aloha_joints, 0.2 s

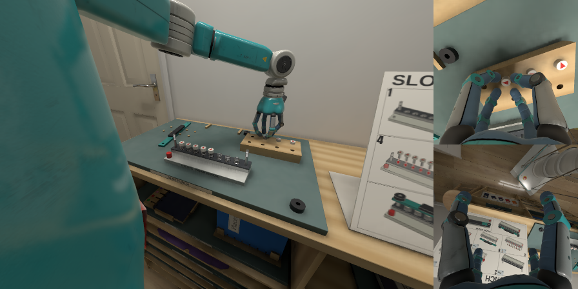R joints 127 60 -104 112 -55 75 155, 384 -167 317, 0 0 -100, 0 100 0, 126, tips 0 -73 123, 72 0 123, 0 72 123, -72 0 123. L joints 69 57 -75 73 -91 77 -6, 544 362 66, 0 0 -100, 82 -58 0, 25, tips 0 19 123, 20 0 124, 0 -20 124, -19 0 123. Torso joints 490. Base. Head 55 28. Camera 129 75 272, 51 72 -47, 82 -57 0
[1.201, 0.994, -1.313, 1.277, -1.597, 1.337, -0.098, 0.20, 0.000, 0.019, 0.123, 0.020, 0.000, 0.124, 0.000, -0.020, 0.124, -0.019, 0.000, 0.123, 2.215, 1.053, -1.821, 1.959, -0.952, 1.309, 2.711, 1.00, 0.000, -0.073, 0.123, 0.072, 0.000, 0.123, 0.000, 0.072, 0.123, -0.072, 0.000, 0.123, 0.490, 0.000, 0.000, 0.000, 0.960, 0.488]

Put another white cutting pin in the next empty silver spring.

[1.187, 0.984, -1.318, 1.268, -1.606, 1.320, -0.098, 0.20, 0.000, 0.018, 0.123, 0.019, 0.000, 0.124, 0.000, -0.020, 0.124, -0.019, 0.000, 0.123, 2.215, 1.053, -1.821, 1.959, -0.952, 1.310, 2.711, 1.00, 0.000, -0.073, 0.123, 0.072, 0.000, 0.123, 0.000, 0.072, 0.123, -0.072, 0.000, 0.123, 0.490, 0.000, 0.000, 0.000, 0.958, 0.488]
